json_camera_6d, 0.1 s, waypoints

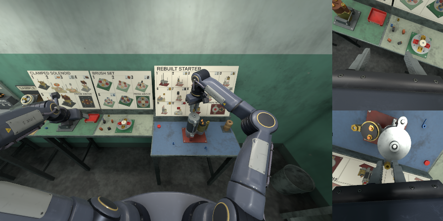R 170 -5 753, 1 70 71, -93 27 -26, 21. L -471 43 650, -14 18 97, 97 -18 18, 76. Base. Head 0 45. Camera 750, 0 -71 -71
{"right": {"position": [0.170, -0.005, 0.753], "rotation": [0.380, 0.655, -0.654, -0.925, 0.275, -0.262], "gripper": 0.021}, "left": {"position": [-0.471, 0.043, 0.650], "rotation": [-0.209, -0.966, 0.150, 0.967, -0.182, 0.178], "gripper": 0.076}, "base": [0.000, 0.000, 0.000], "head": [0.002, 0.786]}

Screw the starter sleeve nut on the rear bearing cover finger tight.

{"right": {"position": [0.171, -0.005, 0.753], "rotation": [0.381, 0.655, -0.653, -0.925, 0.276, -0.262], "gripper": 0.000}, "left": {"position": [-0.471, 0.043, 0.650], "rotation": [-0.209, -0.966, 0.150, 0.967, -0.181, 0.178], "gripper": 0.076}, "base": [0.000, 0.001, 0.000], "head": [0.005, 0.786]}
